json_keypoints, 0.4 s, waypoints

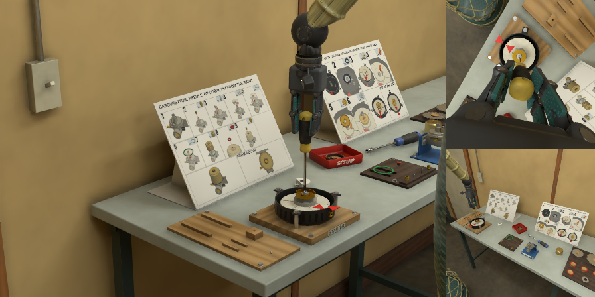R 621 -155 254, 1 0 -100, 96 29 1, 31. Camera -315 1297 809, 60 -73 -34, -77 -63 -1
{"arm": {"points": [619.5, -155.3, 374.2, 596.2, -162.8, 254.0, 645.5, -148.0, 254.5]}}

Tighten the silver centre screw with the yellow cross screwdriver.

{"arm": {"points": [619.5, -153.2, 376.2, 616.6, -162.3, 256.2, 623.9, -143.7, 256.3]}}
